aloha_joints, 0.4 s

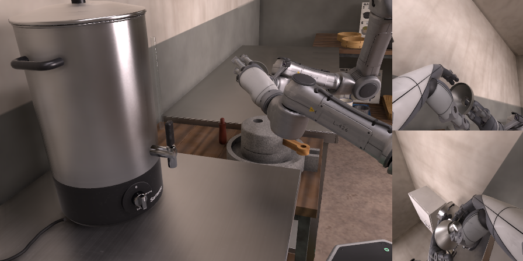R joints -8 17 1 118 123 -32 -9, 522 -155 1078, 20 94 26, 90 -29 34, 22, tips 15 30 134, 26 68 135, 7 69 135, -11 46 60. L joints 32 31 -42 107 136 -19 -40, 532 -98 1091, -19 -96 -22, -66 29 -70, 96, tips 9 5 134, 26 -107 135, 7 -107 135, -11 -44 71. Torso joints 829. Base. Camera 787 820 1366, -8 -90 -42, -99 11 -5
[0.551, 0.547, -0.725, 1.873, 2.373, -0.327, -0.704, 0.93, 0.009, 0.005, 0.134, 0.026, -0.107, 0.135, 0.007, -0.107, 0.135, -0.011, -0.044, 0.071, -0.134, 0.295, 0.019, 2.060, 2.145, -0.565, -0.154, 0.21, 0.015, 0.030, 0.134, 0.026, 0.068, 0.135, 0.007, 0.069, 0.135, -0.011, 0.046, 0.060, 0.829, 0.000, 0.000, 0.000]

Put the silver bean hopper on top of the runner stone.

[0.553, 0.547, -0.730, 1.875, 2.371, -0.321, -0.703, 0.72, 0.012, -0.007, 0.134, 0.026, -0.095, 0.135, 0.007, -0.095, 0.135, -0.011, -0.044, 0.070, -0.134, 0.294, 0.019, 2.060, 2.145, -0.565, -0.154, 0.07, 0.014, 0.046, 0.130, 0.024, 0.060, 0.133, 0.007, 0.062, 0.133, -0.011, 0.045, 0.061, 0.829, 0.000, 0.000, 0.000]
